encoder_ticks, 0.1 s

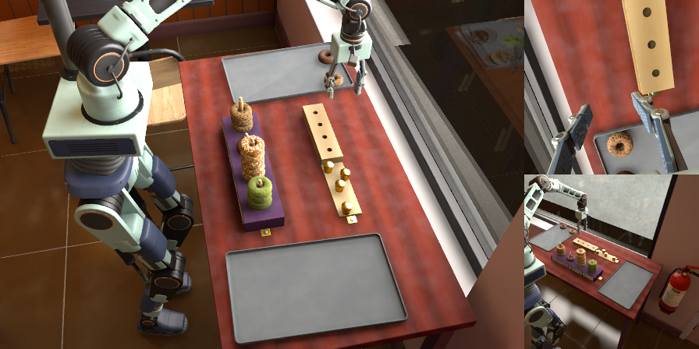R joints -36 65 -37 64 38 63 78, 636 193 80, -1 0 -100, -98 -18 1, 70. Torso joints 436. Base. Camera 370 -988 1113, 1 64 -76, 100 -3 -1
1641,2785,1632,2776,2476,2761,2934,70,436,0,0,2048

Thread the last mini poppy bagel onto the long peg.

1642,2786,1632,2775,2476,2762,2933,70,436,-4,32,2048
